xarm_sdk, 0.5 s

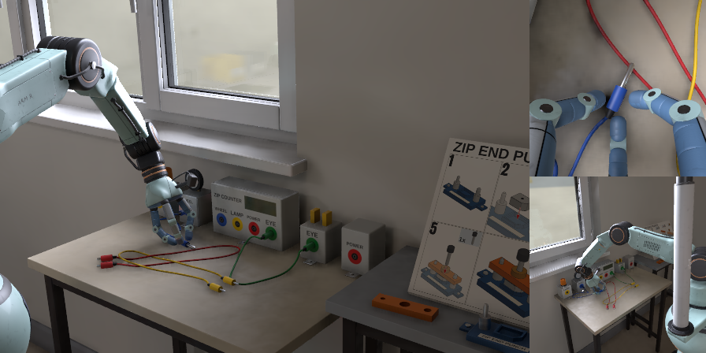R 555 144 18, 1 -46 -89, -99 10 -6, 25, tips 0 -23 147, 19 11 147, -14 9 145. Base. Camera -389 -1087 653, 68 67 -30, 70 -72 -3
arm.set_servo_cartesian([555.2, 144.4, 18.4, -176.1, -27.3, -97.5])
arm.set_gripper_position(150)
arm.move_thumb(0.0, -23.0, 146.6)
arm.move_index(18.7, 10.8, 146.8)
arm.move_middle(-14.5, 9.0, 144.5)
base.move(0.0, 0.0, 0.0)

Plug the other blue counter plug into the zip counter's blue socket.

arm.set_servo_cartesian([561.3, 142.8, 43.6, -176.5, -26.9, -93.0])
arm.set_gripper_position(192)
arm.move_thumb(0.0, -22.5, 146.4)
arm.move_index(19.0, 11.2, 146.9)
arm.move_middle(-22.4, 12.1, 148.0)
